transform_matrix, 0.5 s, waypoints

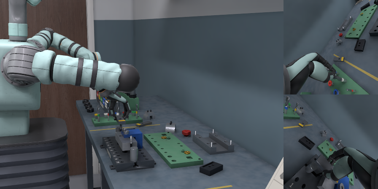R 387 19 125, 0 0 -100, 100 1 0, 23, tips 13 22 104, 20 57 105, 5 57 105. L 424 327 154, 0 0 -100, -97 26 0, 0, tips 12 -34 103, 15 -43 105, 6 -37 57. Base. Camera 105 -1322 500, 27 94 -20, 96 -27 -1
right matrix: -0.012 1.000 0.001 0.387 1.000 0.012 -0.003 0.019 -0.003 0.001 -1.000 0.125; gripper: 0.023; thumb: 0.013 0.022 0.104; index: 0.020 0.057 0.105; middle: 0.005 0.057 0.105
left matrix: -0.257 -0.966 -0.001 0.424 -0.966 0.257 -0.002 0.327 0.002 0.000 -1.000 0.154; gripper: 0.000; thumb: 0.012 -0.034 0.103; index: 0.015 -0.043 0.105; middle: 0.006 -0.037 0.057
base: 0.000 0.000 0.000

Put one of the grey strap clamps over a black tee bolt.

right matrix: -0.004 1.000 -0.002 0.387 1.000 0.004 0.000 0.018 0.000 -0.002 -1.000 0.115; gripper: 0.008; thumb: 0.015 0.041 0.098; index: 0.019 0.046 0.102; middle: 0.005 0.049 0.102
left matrix: -0.256 -0.967 0.004 0.424 -0.967 0.256 -0.005 0.328 0.004 -0.005 -1.000 0.154; thumb: 0.012 -0.037 0.103; index: 0.015 -0.040 0.104
